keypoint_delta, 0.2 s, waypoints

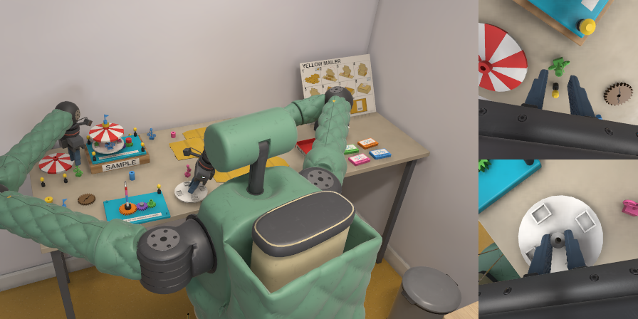R -114 1126 1384, -42 91 -1, -1 0 100, 20. L -573 1076 1460, 0 100 0, 68 0 -73, 30. Camera 1155, 4 58 82, 100 -6 0

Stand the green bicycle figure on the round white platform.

R494465497500501518500500481 L500500500
